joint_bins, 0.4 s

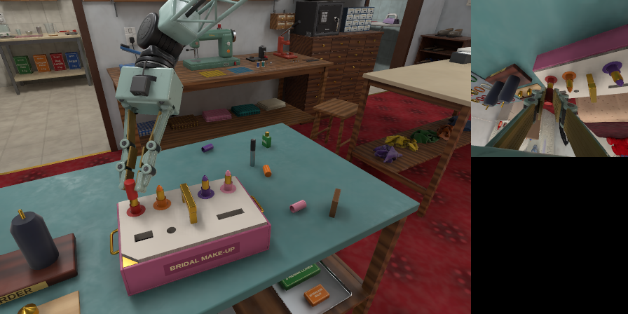R joints -32 75 46 41 81 -127, 745 701 146, -56 41 -72, -59 -81 0, 20. Torso joints 235. Camera 228 739 478, 76 -41 -50, -47 -88 0

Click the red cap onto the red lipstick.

128 130 127 128 127 127 16 128
